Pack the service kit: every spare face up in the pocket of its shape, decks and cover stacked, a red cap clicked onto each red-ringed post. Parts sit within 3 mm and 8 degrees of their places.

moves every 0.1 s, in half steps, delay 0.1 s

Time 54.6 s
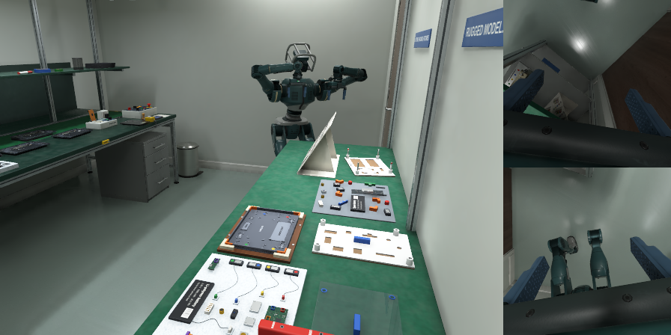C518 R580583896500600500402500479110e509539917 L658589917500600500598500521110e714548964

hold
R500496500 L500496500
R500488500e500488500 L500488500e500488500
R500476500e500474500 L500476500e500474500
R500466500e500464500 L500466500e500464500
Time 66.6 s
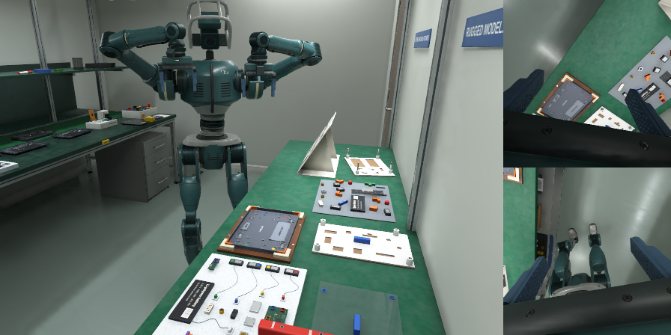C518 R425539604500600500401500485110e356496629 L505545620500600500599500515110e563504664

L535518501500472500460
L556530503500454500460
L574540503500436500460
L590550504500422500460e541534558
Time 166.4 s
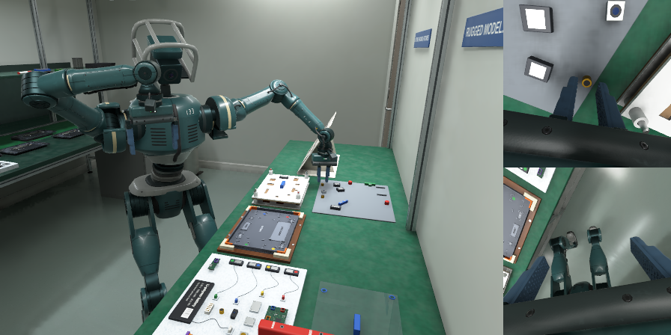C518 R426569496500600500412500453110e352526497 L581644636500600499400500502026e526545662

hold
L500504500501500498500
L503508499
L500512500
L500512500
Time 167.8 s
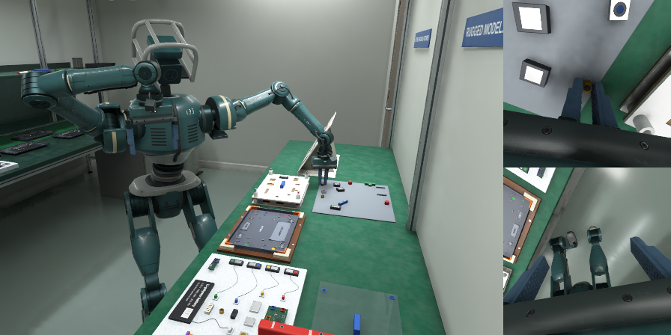C518 R426569496500600500412500453110e352526497 L581648636501600499400501502013e528547661

hold
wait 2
L498480499
L493460493500498500500
L468458465500490500500
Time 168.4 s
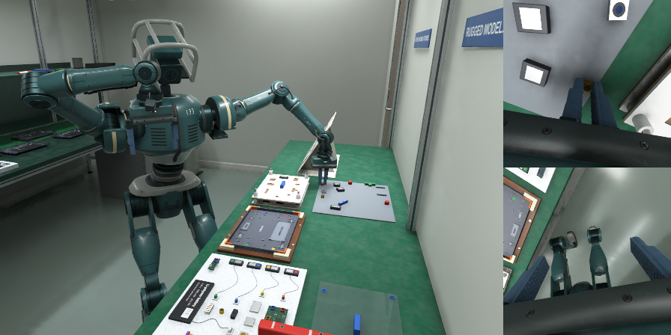C518 R426569496500600500412500453110e352526497 L581646636501600499400501502012e527546661

L439468436500480500500
L419478419500472500500e486466496
L410486411499470502500e494476491
L406490406499468502500e503482485
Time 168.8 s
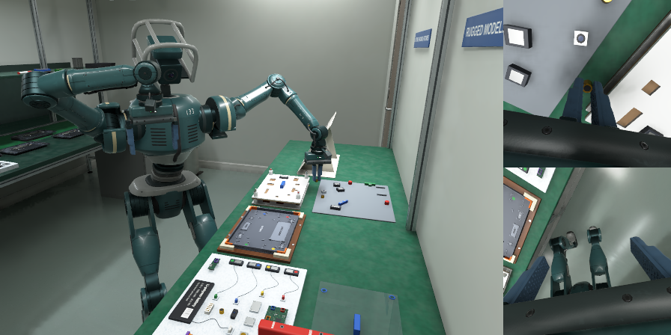C518 R426569496500600500412500453110e352526497 L569639624501600500401501488012e524538661

L406492406499468502500e512494482
L408492410499468502500e519508479
L416492417499470502500e523522484
L430494431499474502500e524530485
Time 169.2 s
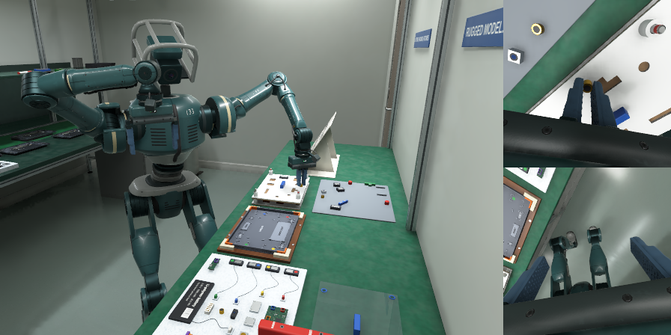C518 R426569496500600500412500453110e352526497 L549637603501600500406501465012e526536657

L446498444499480502500
L469512468499488502500
L489522488
L498516499
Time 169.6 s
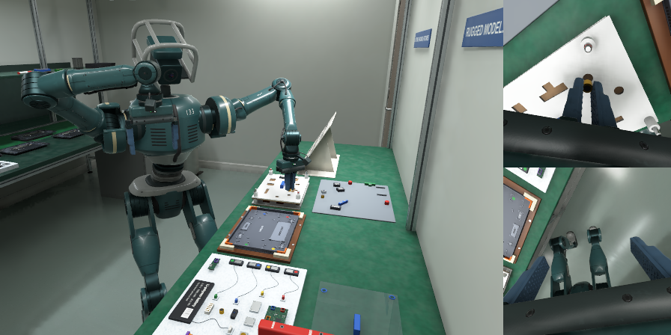C518 R426569496500600500412500453110e352526497 L537637591500600500412500452012e531543654

L500506500
hold
hold
L501504503501500498500
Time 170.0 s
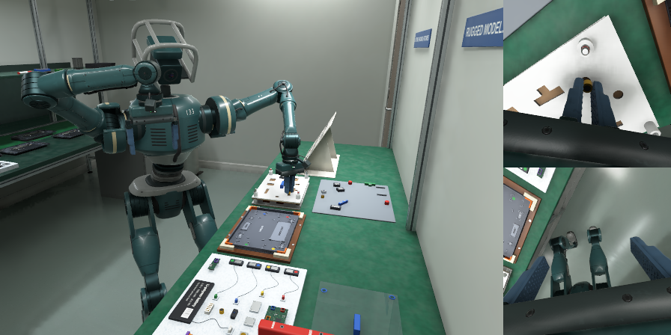C518 R426569496500600500412500453110e352526497 L537639591500600500412500452012e532544654

L502506504
L502508501
L502508501
L500508500
